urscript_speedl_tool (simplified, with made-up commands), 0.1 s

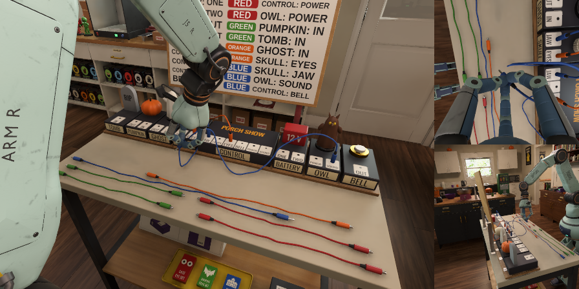R -93 369 556, -29 93 22, 80 11 59, 1, tips 0 -6 141, 10 1 143, -10 2 143. Base. Camera 491, 0 56 83, 100 0 0

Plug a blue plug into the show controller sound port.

speedl(in_tool([-0.119, 0.114, -0.058, -0.67, -0.02, -0.82]), a=5)
rq_move(255)
set_thumb([0.000, 0.000, 0.000])
set_index([0.000, 0.000, 0.000])
set_middle([0.000, 0.000, 0.000])
set_base([0.000, 0.000, 0.00])
